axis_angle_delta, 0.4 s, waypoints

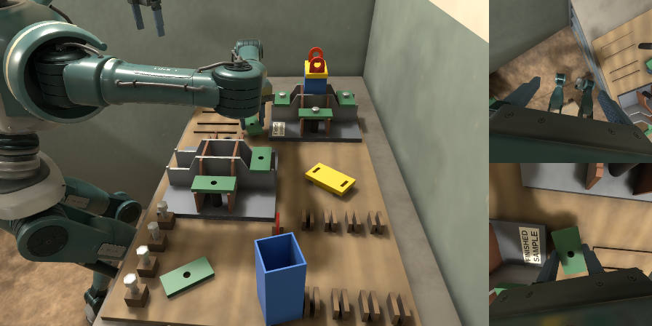R 474 -260 45, 0 0 -100, -86 51 0, 43. L 404 102 266, 0 0 -100, 0 -100 0, 110. Base. Camera -110 -890 549, 52 61 -60, 73 -68 -5

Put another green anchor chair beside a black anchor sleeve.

right position: -5.9 -2.2 7.4; rotation: 0.00 0.00 1.00 31.5; gripper: 3.4
left position: 0.0 0.0 0.0
base: 0.0 0.0 0.0
